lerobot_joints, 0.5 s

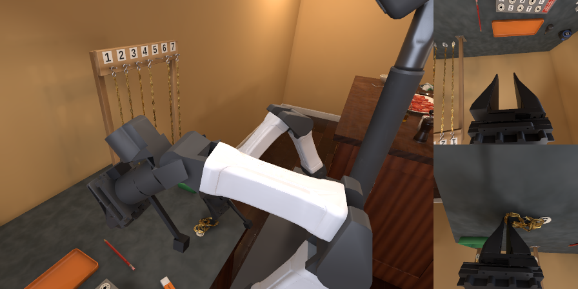R joints 51 32 107 26 116 59, 345 -9 797, 49 -9 -87, 19 98 0, 6. L joints -11 -22 103 48 90 -3, 370 360 1111, 76 14 -64, -15 99 4, 32. Camera 30 572 1497, 42 -76 -50, -86 -50 4
{"right_j1.pos": 51.5, "right_j2.pos": 31.8, "right_j3.pos": 107.4, "right_j4.pos": 25.9, "right_j5.pos": 116.1, "right_j6.pos": 58.9, "right_grip.pos": 8, "left_j1.pos": -10.6, "left_j2.pos": -21.9, "left_j3.pos": 103.5, "left_j4.pos": 47.9, "left_j5.pos": 89.8, "left_j6.pos": -3.3, "left_grip.pos": 42}

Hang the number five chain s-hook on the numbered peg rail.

{"right_j1.pos": 51.4, "right_j2.pos": 15.9, "right_j3.pos": 110.9, "right_j4.pos": 18.3, "right_j5.pos": 113.4, "right_j6.pos": 50.8, "right_grip.pos": 0, "left_j1.pos": -10.6, "left_j2.pos": -21.9, "left_j3.pos": 103.5, "left_j4.pos": 47.9, "left_j5.pos": 89.8, "left_j6.pos": -3.3, "left_grip.pos": 42}
